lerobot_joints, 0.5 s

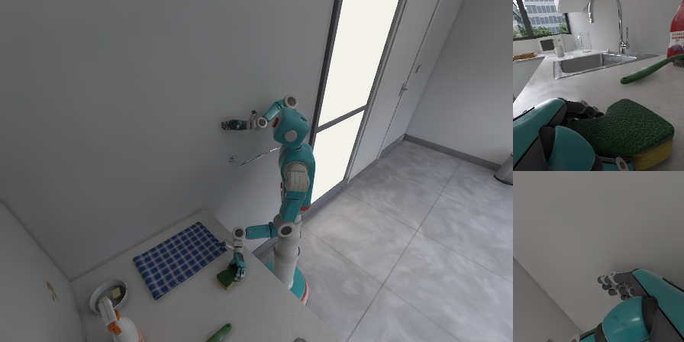R joints 5 135 20 140 -2 -35 -127, 332 -79 457, 46 88 10, 89 -46 2, 63, tips 10 -8 81, 14 69 82, 3 70 83, -8 70 80, -19 69 68. L joints 6 7 13 87 -57 -81 139, 284 377 19, 46 59 -66, 69 -71 -15, 43, tips 13 -2 82, 14 -56 83, 2 -55 83, -9 -58 80, -18 -55 72. Torso joints 423. Camera 188 877 896, 1 -81 -58, -100 -4 3
{"right_j1.pos": 5.1, "right_j2.pos": 135.1, "right_j3.pos": 19.8, "right_j4.pos": 140.1, "right_j5.pos": -2.4, "right_j6.pos": -35.5, "right_j7.pos": -126.5, "right_grip.pos": 100, "right_thumb_x.pos": 9.8, "right_thumb_y.pos": -7.6, "right_thumb_z.pos": 81.3, "right_index_x.pos": 13.9, "right_index_y.pos": 69.4, "right_index_z.pos": 82.1, "right_middle_x.pos": 2.6, "right_middle_y.pos": 69.8, "right_middle_z.pos": 82.7, "right_ring_x.pos": -8.3, "right_ring_y.pos": 70.1, "right_ring_z.pos": 80.3, "right_little_x.pos": -18.6, "right_little_y.pos": 68.6, "right_little_z.pos": 67.6, "left_j1.pos": 6.3, "left_j2.pos": 7.4, "left_j3.pos": 13.0, "left_j4.pos": 86.9, "left_j5.pos": -57.0, "left_j6.pos": -81.5, "left_j7.pos": 138.9, "left_grip.pos": 68, "left_thumb_x.pos": 12.7, "left_thumb_y.pos": -2.1, "left_thumb_z.pos": 82.4, "left_index_x.pos": 14.0, "left_index_y.pos": -56.1, "left_index_z.pos": 83.1, "left_middle_x.pos": 2.3, "left_middle_y.pos": -54.7, "left_middle_z.pos": 83.3, "left_ring_x.pos": -8.5, "left_ring_y.pos": -57.6, "left_ring_z.pos": 80.2, "left_little_x.pos": -18.1, "left_little_y.pos": -54.8, "left_little_z.pos": 71.6, "t1.pos": 422.9}

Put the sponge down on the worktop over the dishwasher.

{"right_j1.pos": 4.9, "right_j2.pos": 134.7, "right_j3.pos": 19.6, "right_j4.pos": 140.0, "right_j5.pos": -2.7, "right_j6.pos": -35.4, "right_j7.pos": -126.6, "right_grip.pos": 100, "right_thumb_x.pos": 9.8, "right_thumb_y.pos": -7.6, "right_thumb_z.pos": 81.3, "right_index_x.pos": 13.9, "right_index_y.pos": 69.4, "right_index_z.pos": 82.1, "right_middle_x.pos": 2.6, "right_middle_y.pos": 69.8, "right_middle_z.pos": 82.7, "right_ring_x.pos": -8.3, "right_ring_y.pos": 70.0, "right_ring_z.pos": 80.3, "right_little_x.pos": -18.6, "right_little_y.pos": 68.6, "right_little_z.pos": 67.6, "left_j1.pos": -5.2, "left_j2.pos": 13.1, "left_j3.pos": 14.2, "left_j4.pos": 98.0, "left_j5.pos": -48.9, "left_j6.pos": -83.2, "left_j7.pos": 138.5, "left_grip.pos": 44, "left_thumb_x.pos": 9.8, "left_thumb_y.pos": -12.9, "left_thumb_z.pos": 82.4, "left_index_x.pos": 13.8, "left_index_y.pos": -51.9, "left_index_z.pos": 83.1, "left_middle_x.pos": 2.3, "left_middle_y.pos": -51.6, "left_middle_z.pos": 82.8, "left_ring_x.pos": -8.1, "left_ring_y.pos": -57.0, "left_ring_z.pos": 80.3, "left_little_x.pos": -17.7, "left_little_y.pos": -52.7, "left_little_z.pos": 71.6, "t1.pos": 423.3}
